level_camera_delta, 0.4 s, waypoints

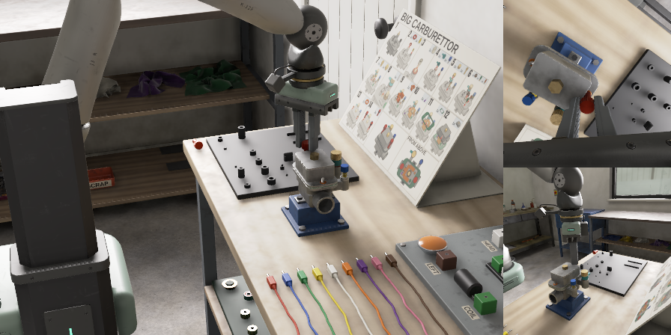R 82 657 1439, 0 100 0, -79 0 61, 18. Camera 1649, -2 44 90, 100 3 0

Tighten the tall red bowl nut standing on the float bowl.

R500500500500438500515
